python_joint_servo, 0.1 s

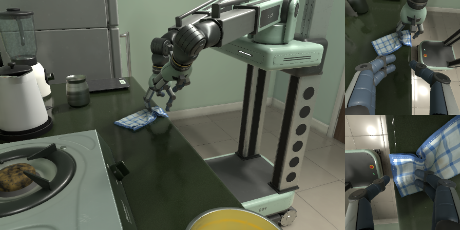R joints -35 78 182 -1 -76 35, 544 173 16, 5 2 -100, 100 0 5, 51, tips 0 -35 146, 12 33 147, -12 33 147. L joints 34 86 212 36 -110 -29, 571 362 161, 0 -67 -74, -100 0 1, 28, tips 0 23 145, 12 -22 146, -12 -22 146. Torso joints 692. Camera 861 1181 462, -32 -86 -41, -94 35 0
right.servo_j([-0.612, 1.369, 0.182, -0.013, -1.322, 0.612])
right.gripper.move(0.051)
right.move_thumb(0.000, -0.035, 0.146)
right.move_index(0.012, 0.033, 0.147)
right.move_middle(-0.012, 0.033, 0.147)
left.servo_j([0.597, 1.509, 0.212, 0.627, -1.912, -0.503])
left.gripper.move(0.028)
left.move_thumb(0.000, 0.023, 0.145)
left.move_index(0.012, -0.022, 0.146)
left.move_middle(-0.012, -0.022, 0.146)
torso.move(0.692)

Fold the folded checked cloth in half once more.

right.servo_j([-0.686, 1.318, 0.142, -0.202, -1.112, 0.760])
right.gripper.move(0.052)
right.move_thumb(0.000, -0.036, 0.146)
right.move_index(0.012, 0.034, 0.147)
right.move_middle(-0.012, 0.034, 0.147)
left.move_thumb(0.000, 0.024, 0.145)
